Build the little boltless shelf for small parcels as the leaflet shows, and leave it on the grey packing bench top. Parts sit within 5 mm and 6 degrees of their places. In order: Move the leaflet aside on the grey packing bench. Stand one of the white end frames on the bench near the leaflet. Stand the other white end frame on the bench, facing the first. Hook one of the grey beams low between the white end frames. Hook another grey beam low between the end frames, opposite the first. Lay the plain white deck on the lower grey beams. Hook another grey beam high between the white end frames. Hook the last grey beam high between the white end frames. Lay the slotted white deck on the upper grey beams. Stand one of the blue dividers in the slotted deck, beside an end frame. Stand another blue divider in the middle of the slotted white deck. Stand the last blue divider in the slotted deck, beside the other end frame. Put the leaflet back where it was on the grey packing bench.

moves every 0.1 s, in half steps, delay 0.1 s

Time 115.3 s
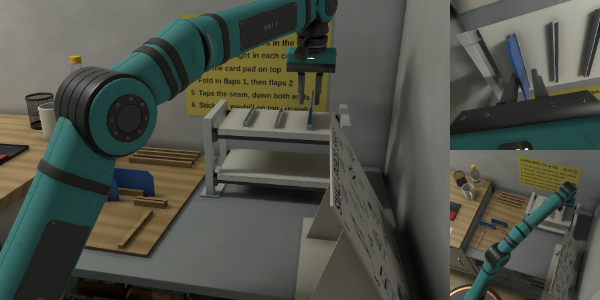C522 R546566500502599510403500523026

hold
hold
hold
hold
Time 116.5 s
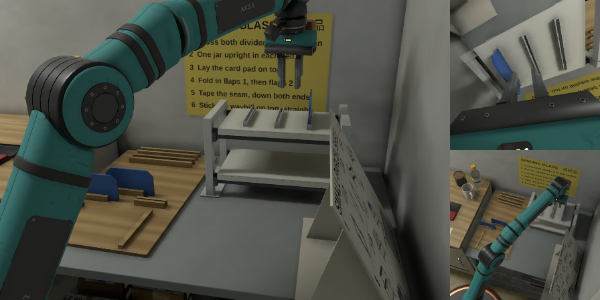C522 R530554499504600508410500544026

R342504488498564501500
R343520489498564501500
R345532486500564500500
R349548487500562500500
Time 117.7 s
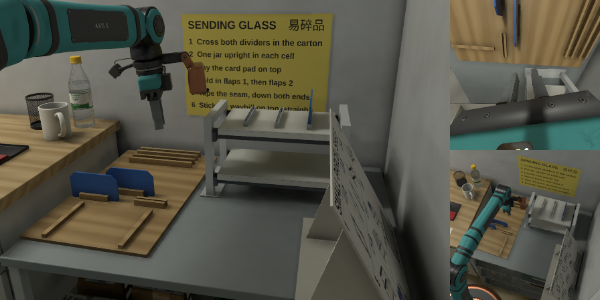C522 R452578493510600500500500600026

R413588491500536500500
R446576494500522502500
R471558496500512502500
R489532497
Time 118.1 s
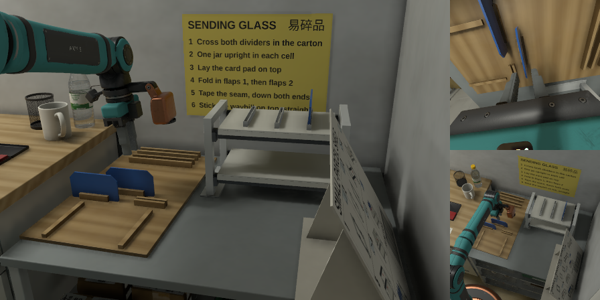C522 R435595492510599497525500597026

hold
hold
hold
hold
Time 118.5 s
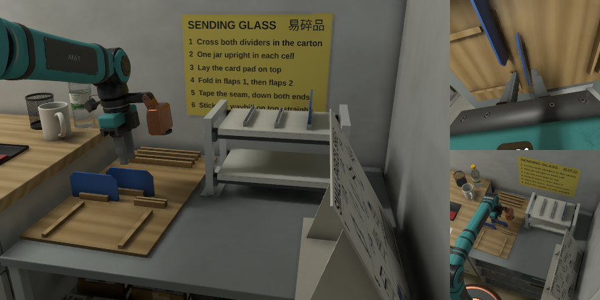C522 R434598492509600497526500597026

hold
R501498498
R503496497
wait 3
R499526496
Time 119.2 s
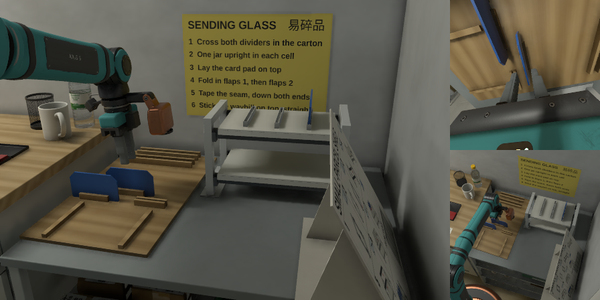C522 R434598492509600497526500597026

R499552496
R499566498
R502554499
R501530498
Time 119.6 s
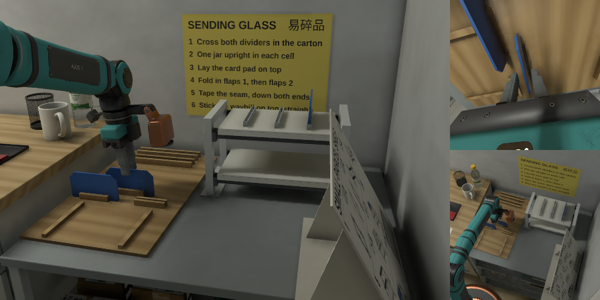C522 R434608492509600497526500597026

hold
R499500496
R499498498
R499498498500500500474
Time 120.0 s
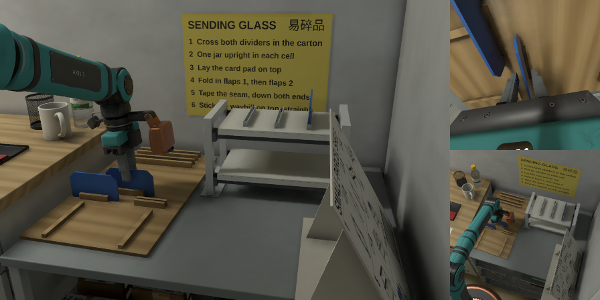C522 R434610492509600497526500597026

hold
hold
hold
R499486498
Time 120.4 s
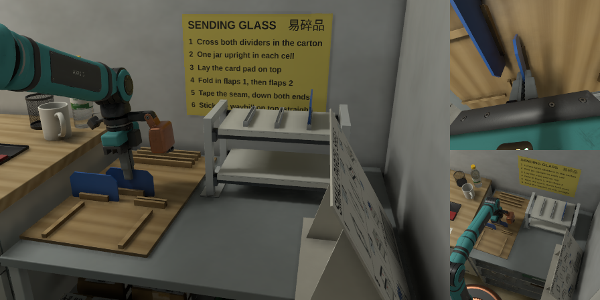C522 R434610492509600497526500597003

R499464498
R499448498
R501448496
R501462498
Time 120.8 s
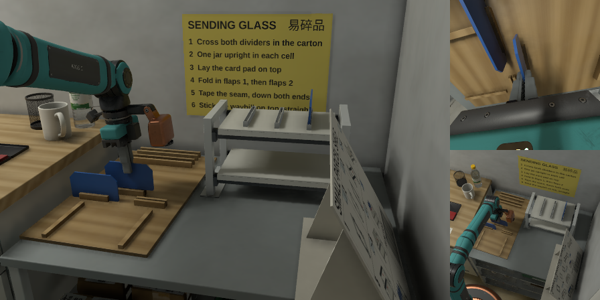C522 R434603492509600497526500597003

hold
hold
R499496498
hold
hold
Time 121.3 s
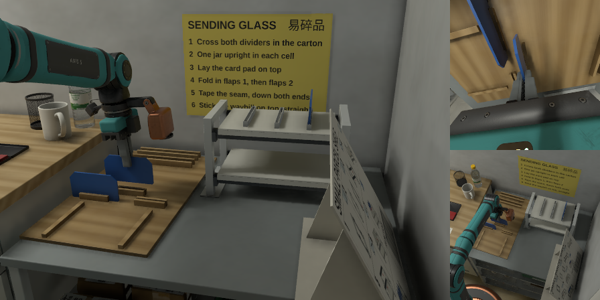C522 R434601492509600497526500597003

R516470500500492500500
R536442503500484500500
R559406506499474502500
R571388505498468502500
R578376506498462502500
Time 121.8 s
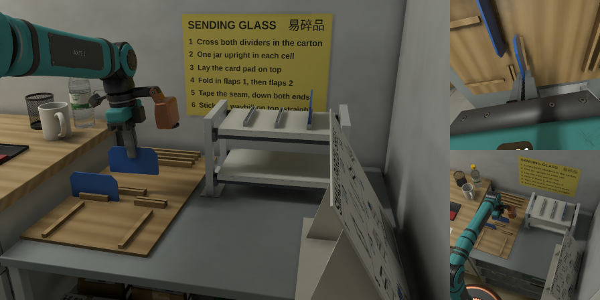C522 R440591493509600498515501599003

R580372508498460502500
R581374509498460502500
R584376510498460502500
R592384510498456502500
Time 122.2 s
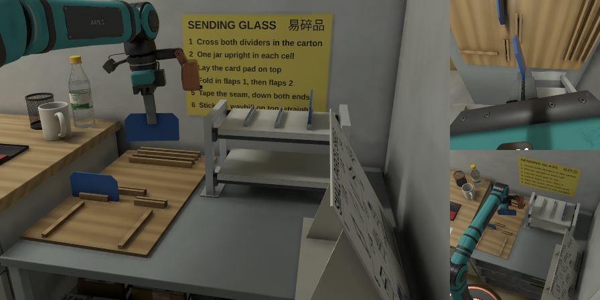C522 R452572494508600499494502600003

R601392510498452502500
R616412512500446502500
R627428514499440504500
R637454515499434504500
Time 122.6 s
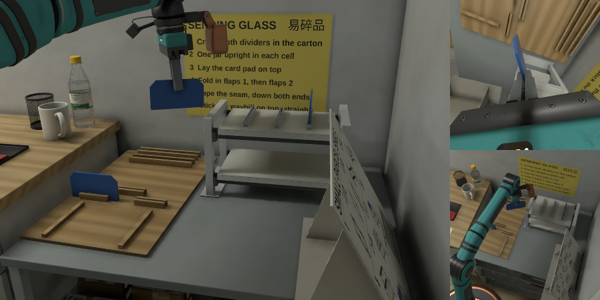C522 R470553497506600500466503594003

R643476516498430504500
R646500518499430502500
R645514518502430501500
R643526518501430501500
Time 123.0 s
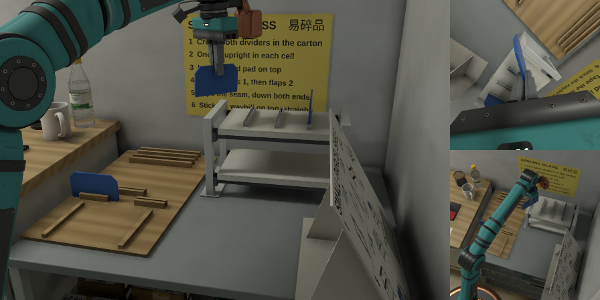C522 R494547500504600501431502573003

R639532515500432503500
R627536513499438503500
R606538511500448500500
R572538507500464500500
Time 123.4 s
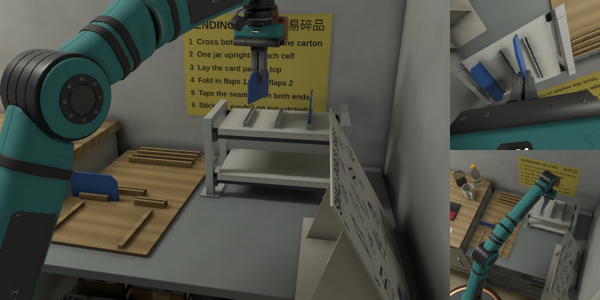C522 R519552503501600503408500539003

R541532503500478500500
R519520501500490500500
R506508501
hold
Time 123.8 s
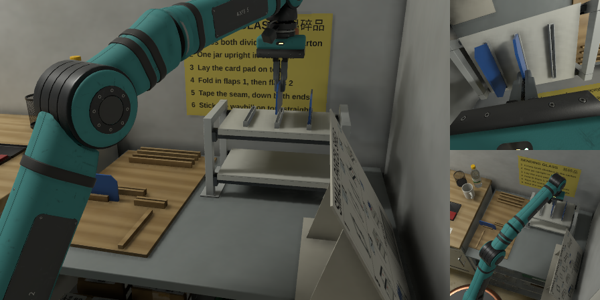C522 R529559504500600503402500522003

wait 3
R498498498
R496498499
hold
hold
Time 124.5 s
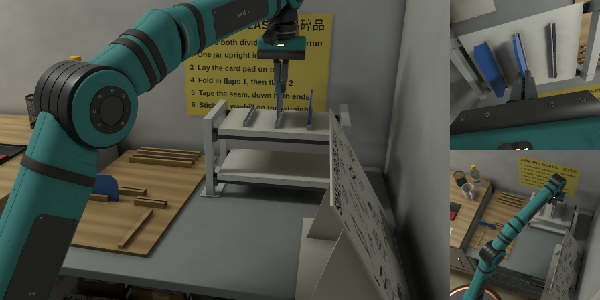C522 R529559504501600503402500522003

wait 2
R500502498
R500506498
R500514498
R498516498
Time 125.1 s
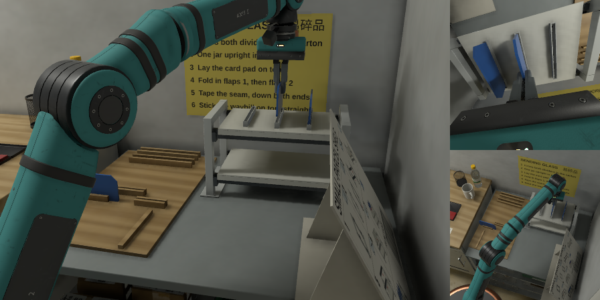C522 R529560504501600503402500522003

R498514500502500500500
R498510500506500499500
R500510498510500498500
R497512495512500497500
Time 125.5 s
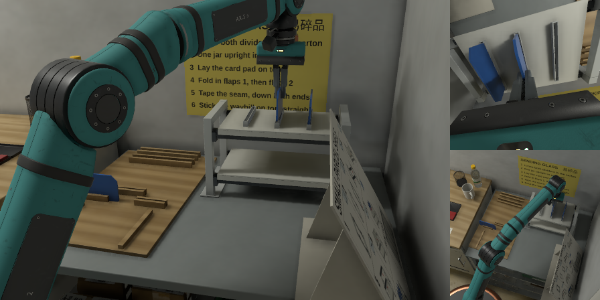C522 R529563505501600504402500522003

R497508495510500498500
R497502497
hold
R500498498
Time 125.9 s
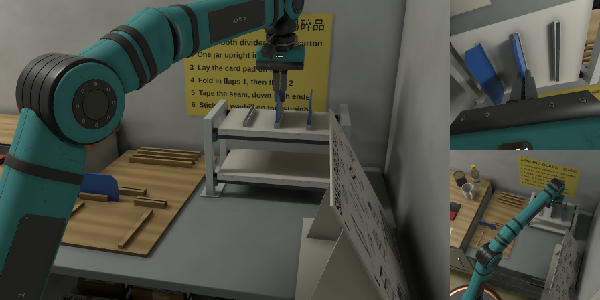C522 R529564504502600510402500522003

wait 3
R498496498
R496496499
R494498499
R494500499
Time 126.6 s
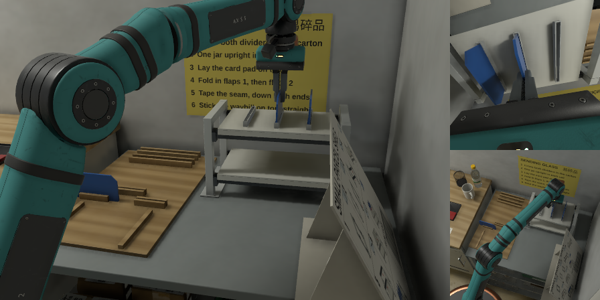C522 R529565504502600510402500522003

R496502499
R498502498
hold
R498500498500500500523
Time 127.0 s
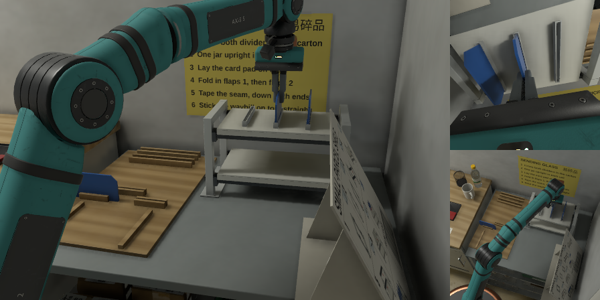C522 R528565504502600509402500522003

hold
hold
hold
hold
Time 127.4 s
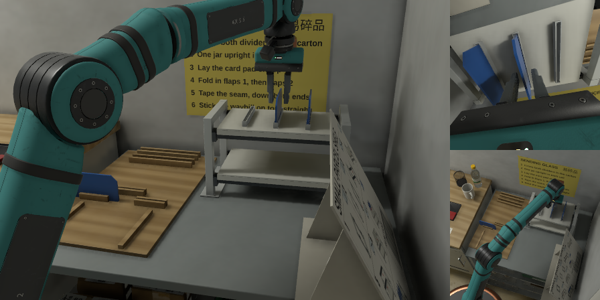C522 R528566504502600509402500522026

hold
R498492498
R496464499
R485434497500506500500
